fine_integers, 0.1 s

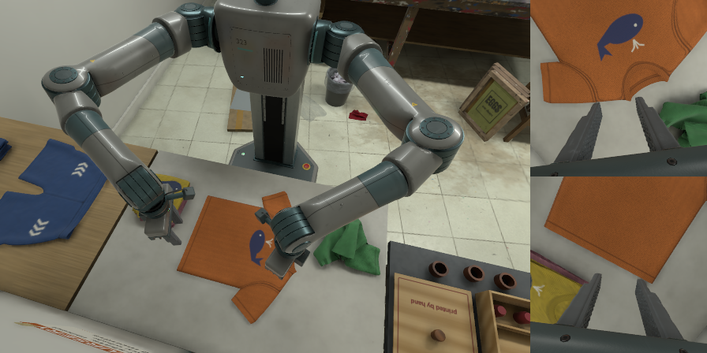R 671 -112 116, 0 0 -100, 94 34 0, 53. L 683 213 111, 0 0 -100, -93 36 0, 53. Base. Camera 878 220 875, -50 -15 -85, -25 97 -2
67113,-11169,11558,-17975,-25731,21,5325,68257,21326,11072,17830,-25846,-15,5297,0,0,0

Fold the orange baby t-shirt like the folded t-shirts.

68619,-10418,8655,-19721,-24410,33,4825,69110,21049,8355,19582,-24530,-19,4897,-2,10,-2
